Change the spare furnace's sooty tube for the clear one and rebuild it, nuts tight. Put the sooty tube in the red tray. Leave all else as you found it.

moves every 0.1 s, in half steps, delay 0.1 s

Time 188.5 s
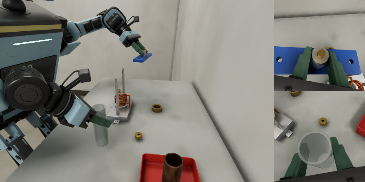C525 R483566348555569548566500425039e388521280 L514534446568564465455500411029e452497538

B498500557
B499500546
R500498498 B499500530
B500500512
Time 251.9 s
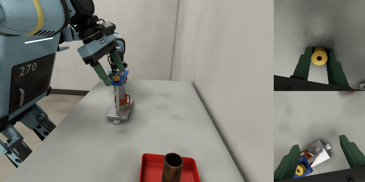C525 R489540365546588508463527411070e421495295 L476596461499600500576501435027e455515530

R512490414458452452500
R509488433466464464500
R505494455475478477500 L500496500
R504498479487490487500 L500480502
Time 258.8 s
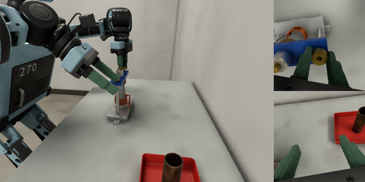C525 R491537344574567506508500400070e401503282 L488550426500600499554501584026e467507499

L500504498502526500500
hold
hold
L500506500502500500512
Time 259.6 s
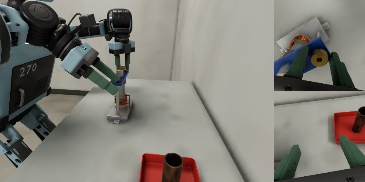C525 R492537344574567506508500400070e401503282 L488551426500600500576500565038e467508498

L500500500500456500500e498490502
L500500500500414498500
L500500498500396498500
L500498500498394498500
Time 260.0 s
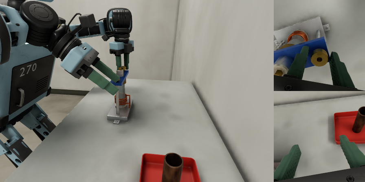C525 R492537344574567506508500400070e401503282 L488551426500600500550500586038e467507498

L500500500498392498500
L500500500500392498500e498490500
L500498500500392498500
L500498500498390498500
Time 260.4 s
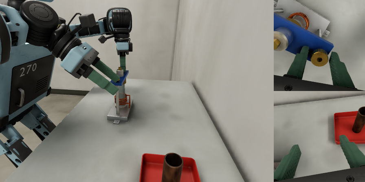C525 R492537344574567506508500400070e401503282 L488551426500600500473500596038e467505498

L500502500498392498500
L500500500500392498500e498484498
L500500500500392498500
L500498500498392498500
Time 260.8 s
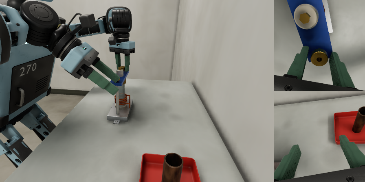C525 R492537344574567506508500400070e401503282 L488551426500600500411500545038e466503499

L500500500498392498500
L500500500500392498500
L500500500500394498500
L500498500498392498500e496482500
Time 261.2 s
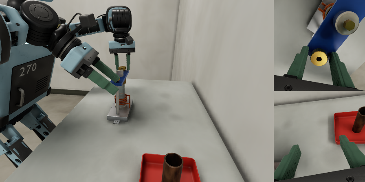C525 R492537344574567506508500400070e401503282 L488551426500600500406500467038e466501499

L500498502498392498500
L500500500500392498500
L500502500500392500500
L500498500500392498500
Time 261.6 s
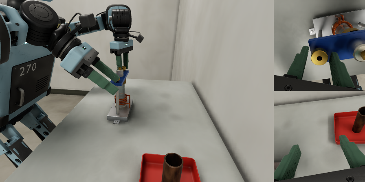C525 R492537344574567506508500400070e401503282 L488550426500600500459500409038e465498499

L500498500500392498500
L500500500498392498500e496480498
L500500500498392498500
L500498500500392498500
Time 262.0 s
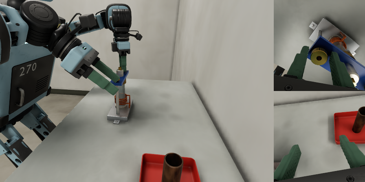C525 R492537344574567506508500400070e401503282 L488550425500600500538500408038e464495498

L500498500500392498500
L500500500500400498500
L500500500500438500500
L500500500500478500500
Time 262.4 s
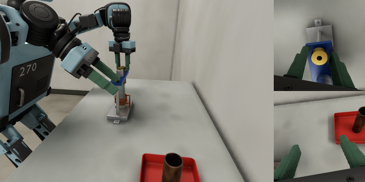C525 R492537344574567506508500400070e401503282 L488550425500600500593500463038e463492498

hold
L500500502500500500462
hold
L500500500
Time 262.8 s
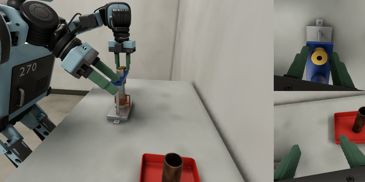C525 R492537344574567506508500400070e401503282 L488550425500600500596500472037e463491498

hold
L500500500500508500500
L500500500500546500500
L500500500500588502500
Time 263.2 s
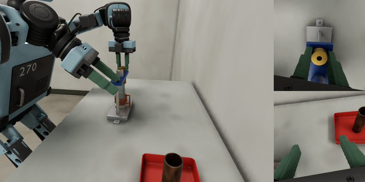C525 R492537344574567506508500400070e401503282 L488550426500600500595500470026e463491498

L500500498500608502500
L500500498500610502500e504510500
L500500498502610502500
L500500500502612504500
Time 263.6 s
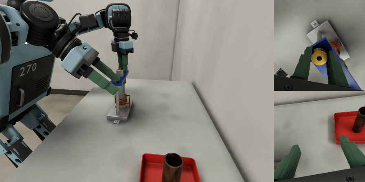C525 R492537344574567506508500400070e401503282 L488550426500600500551500414026e464494499

L498500500502612504500
L498500500502610502500
L498500498502610502500
L498500498502610502500e502506498
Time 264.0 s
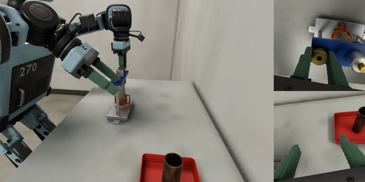C525 R492537344574567506508500400070e401503282 L488550426500600499470500405026e465498499

L500500498502612502500
L500500500502612502500
L500500500502610502500
L500500500502610502500
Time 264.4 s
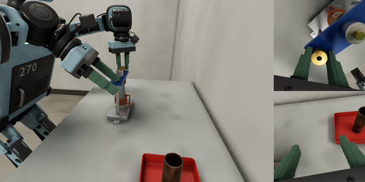C525 R492537344574567506508500400070e401503282 L488550426500600500409500458026e466500499

L500500498502610502500
L500500498500610502500e500506502
L500500498500610502500
L500500498500610502500
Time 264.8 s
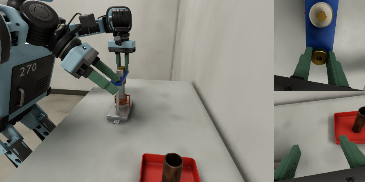C525 R492537344574567506508500400070e401503282 L488550426500600500408500538026e466503499

L500500498500612502500
L500500498502612504500
L500500498502610504500
L500500498502610502500e502504496
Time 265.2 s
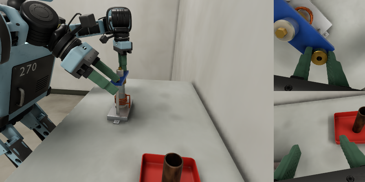C525 R492537344574567506508500400070e401503282 L488550426501600500467501594026e467505499

L500500498502610502500
L500500498502610502500
L500500496502610502500
L500500496502604502500
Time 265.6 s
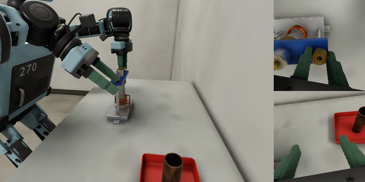C525 R492537344574567506508500400070e401503282 L488550426500600499547501588026e467507499

L500500496502566502500
hold
hold
L500500496500500500500
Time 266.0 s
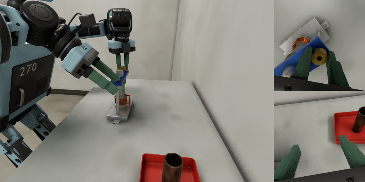C525 R492537344574567506508500400070e401503282 L488550426500600500583500555026e467508498

hold
L500500496500500500512
hold
hold
hold
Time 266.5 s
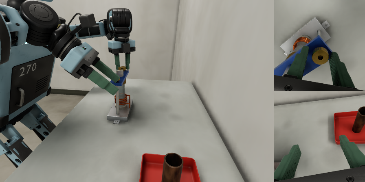C525 R492537344574567506508500400070e401503282 L488550425499600500584501555038e467508498

L500500502500492500500
L500500500500452498500e498490502
L500500500500412498500
L500500500500394498500
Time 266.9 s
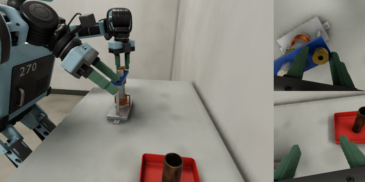C525 R492537344574567506508500400070e401503282 L488550425500600500568500573038e467507498

L500500500498390498500
L500500500498390498500
L500500502500390498500e498484500
L500500500500388498500
